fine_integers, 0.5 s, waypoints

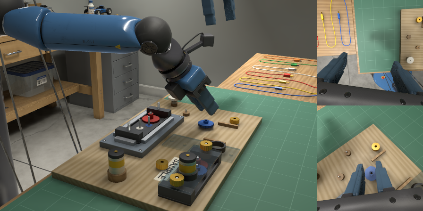R 549 -170 69, 53 35 -77, 60 -80 5, 25. L 592 110 230, 19 -11 -98, -59 -80 -3, 94. Base. Camera 501 -938 370, -8 93 -37, 100 8 0
54905,-17042,6929,-26518,-9179,-9710,2542,59182,10980,23003,29269,-9691,3296,9400,0,0,0

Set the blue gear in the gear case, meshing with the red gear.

55025,-17026,6669,-26558,-8240,-9510,2542,59181,10982,23001,29268,-9691,3300,9400,13,4,2
